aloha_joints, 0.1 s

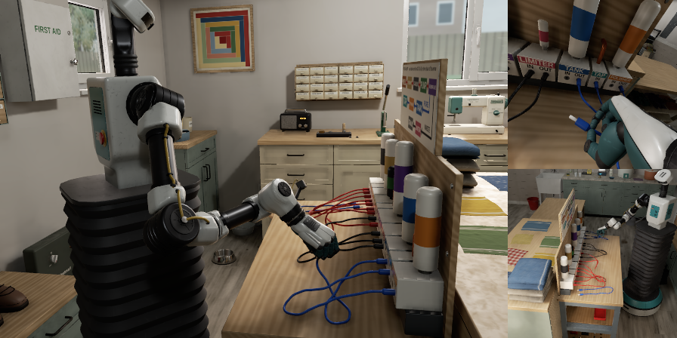R joints -24 38 120 -3 -73 98, 345 -430 97, 28 11 -95, 36 -93 0, 0, tips 18 36 106, 19 50 108, 7 45 62, -10 43 56, -22 42 51. Torso joints 425. Base. Camera -400 -1220 593, 54 81 -22, 83 -56 -4
[-0.424, 0.670, 2.088, -0.057, -1.283, 1.716, 0.00, 0.018, 0.036, 0.106, 0.019, 0.050, 0.108, 0.007, 0.045, 0.062, -0.010, 0.043, 0.056, -0.022, 0.042, 0.051, 0.425, 0.000, 0.000, 0.000]

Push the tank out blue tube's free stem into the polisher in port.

[-0.354, 0.652, 2.021, -0.109, -1.435, 1.904, 0.00, 0.020, 0.054, 0.095, 0.024, 0.032, 0.093, 0.007, 0.046, 0.060, -0.010, 0.044, 0.054, -0.022, 0.043, 0.050, 0.425, 0.000, 0.000, 0.000]
